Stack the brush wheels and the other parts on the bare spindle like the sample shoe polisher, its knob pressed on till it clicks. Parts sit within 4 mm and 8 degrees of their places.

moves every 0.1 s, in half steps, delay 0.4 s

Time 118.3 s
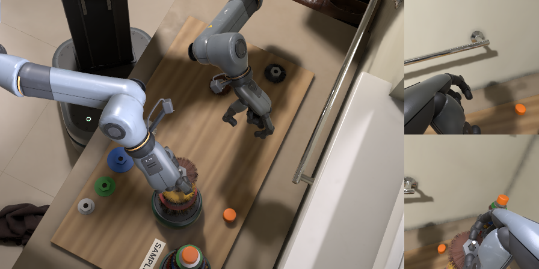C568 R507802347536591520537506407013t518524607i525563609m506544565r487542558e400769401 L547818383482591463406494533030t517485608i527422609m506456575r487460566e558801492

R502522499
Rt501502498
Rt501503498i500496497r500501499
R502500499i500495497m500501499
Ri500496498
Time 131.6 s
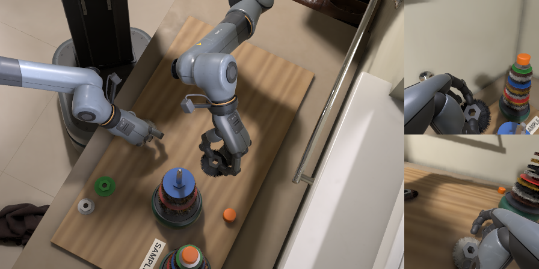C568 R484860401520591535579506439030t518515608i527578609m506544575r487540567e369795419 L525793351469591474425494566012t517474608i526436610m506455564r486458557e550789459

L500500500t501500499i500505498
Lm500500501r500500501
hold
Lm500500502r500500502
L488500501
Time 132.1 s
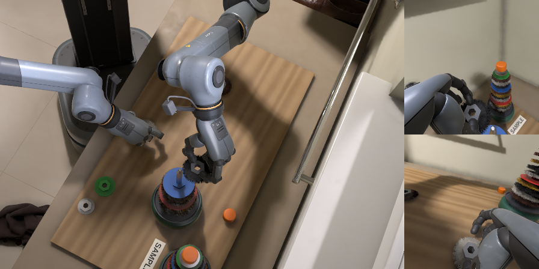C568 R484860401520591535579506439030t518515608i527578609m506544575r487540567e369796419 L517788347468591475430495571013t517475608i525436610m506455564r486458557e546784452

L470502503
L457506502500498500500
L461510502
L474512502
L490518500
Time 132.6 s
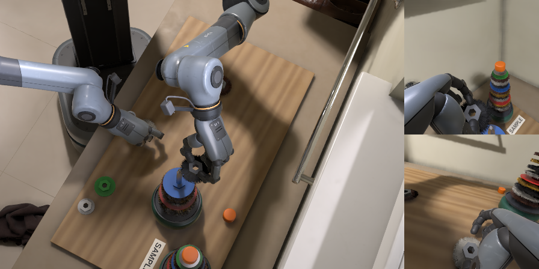C568 R484860401520591535579506439030t518515608i527578609m506544575r487540567e369796419 L515788347468591475430495571013t518476608i525436609m506455566r487458558e546784452

L498522501
L501522502
L500522500
L500524500
L500538500
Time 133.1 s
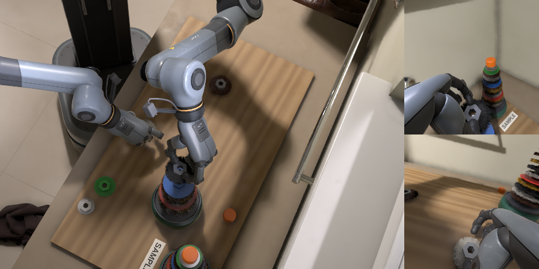C568 R484860401520591535579506439030t518515608i527578609m506544575r487540567e369796419 L508792347468591475429495570013t518476608i525436609m506455566r487458559e542786450

L502564499
L502570499e502520519
L502556499
L502534499
L500516500t500497499
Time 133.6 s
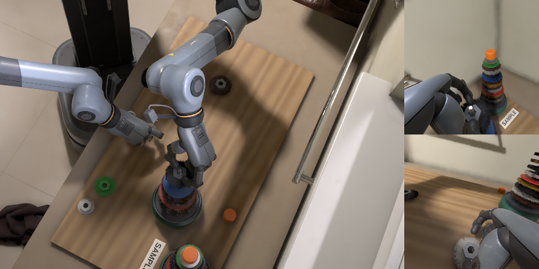C568 R484860401520591535579506439030t518515608i527578609m506544575r487540567e369796419 L508801347468591475429494570013t518476608i525437609m506455566r487458559e542790453

Lt500498499
hold
Lt500498498
R500508500t500505499i500494500 L502502499t500499499i500502499
R497522500500502500500t500511499i499489500 Lt500500501i500501500
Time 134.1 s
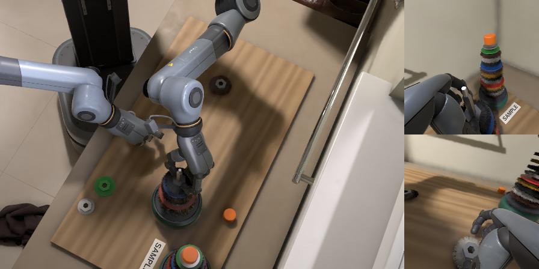C568 R484860401520591535579506439030t518515608i527578609m506544575r487540567e369795419 L507811347468591475429494570013t518476608i525437609m506455566r487458559e542794456

R497524500500504500500t500512500i499488500 L502504499t500501500i500499500
R499514498t500510500i499488500 Lt500502500i500498500
Rt500506500i500495500 Lt500503500i500497500
Rt499500500i500499499 Lt500503500i500497500
R498506501t500496499i500497498m500500499r500500499 L509496508500498500500t500509501i501490500m500501503r500501503
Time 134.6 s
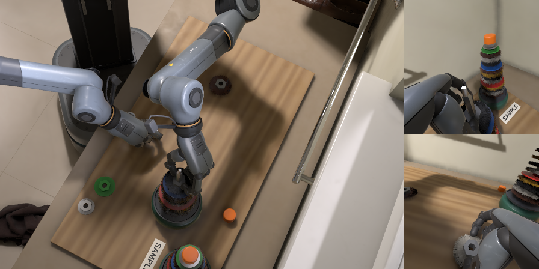C568 R483863401521591535579506439020t518521608i526571609m506544575r487540567e369796420 L508812347468591475429495570014t518476608i525436610m506455566r487458559e542794456

Rt500498499i500494497m500500497r500500497 L522488523500496500500t499513502i501486499m500500505r500501505
Rt500501499i499492497 L539488546500492500500t499508501i501490499m500500506r500501505
Rt500503499i500494497m500500497r500500497 L552498569500484500500t500501499m500500506r500501505
R499490498t500506499i499492498m500500497r500500497 L550518580500478500500t500496498i500501500
R497466492500502500500t500506499m500500497r500500497 L543540580502476499500i500501500e526528571
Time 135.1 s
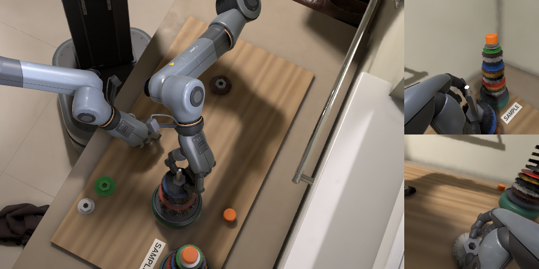C568 R484863401521591535578505438014t518524607i526566609m506544574r487540566e369797421 L509811349468591474428495570024t518483608i526429610m506456567r487458560e543794457

R498440477500506500500t500505499m500500497r500500497 L535556576503476500500m500500501r500500501e520528573
R496426455500510500500t500502499i499494498m500500497r500500497 L528564574501476502500m500500501e512530573
R496424438502512499500t500501499i499495498m500500497 L527568572500476500500
R493426428500514500500m500500497r500501498 L528570571502474499500
R492430423500516500500 L528574567502474499500
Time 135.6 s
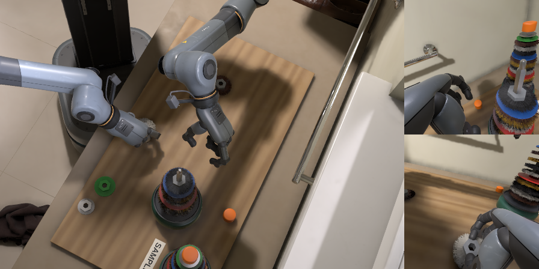C568 R483859399521591535578506437012t517525608i525564610m506544569r487540561e369796420 L522816368473591469417495556029t517485608i527423609m506456574r487459566e550800472

R495432424500518500500r500502499e506462475 L527578560500474500500
R497434422500518500500 L527576562500474500500e494514562
R496434421500518500500 L524566572502478499500e498508567
R495434424500516500500 L518552584502482499500e499502578
R498432424498516501500 L514538595500486500500e500494587
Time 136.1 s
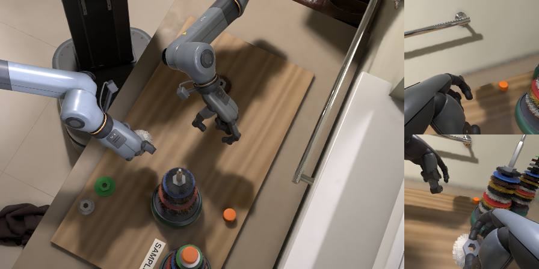C568 R482839381526591532568506427012t517525608i525564610m506544565r487541558e367787414 L530835387481591464406494535029t517485608i527423609m506456575r487459566e552808492

R505434424498516501500 L510528600500490500500e504484592
R513438420500514500500 L508524601500492500500e504476592
R519438418500514500500 L507524600500494500500e501466592
R526438421500514500500 L506526598502494499500e499460588
R534440429497514500500t501502498 L504530585e497462572
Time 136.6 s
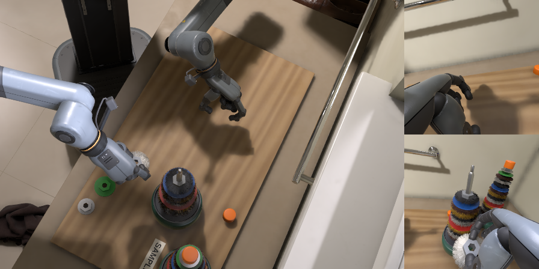C568 R481821359531591527556506417012t517525608i525564610m506544565r487542558e371777408 L535850410488591461402494517029t517485608i527423609m506456575r487459566e551809513

R543438438497514500500t501503498i499494497 L502534559500498500500e494474549
R553436458498514501500t501504498i499493496m500501499r500500499 L501526532
R564438485498514501500i499492496 L502514513
R560448510497512500500t501505498i499491496
R543458528499508498500t501504498i499492496m500500499
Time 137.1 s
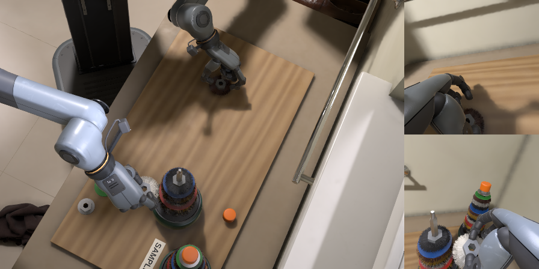C568 R489804338534591523544506411012t517525608i525564610m506544565r487542558e386768401 L537857435490591461401495512029t517485608i527423609m506456575r487459566e551800537

R525472526t501502498i500494497r500501499
Rt501501499r500501500 L497498500
R501498502i500495498m500500501r500500501
hold
Rm500500502
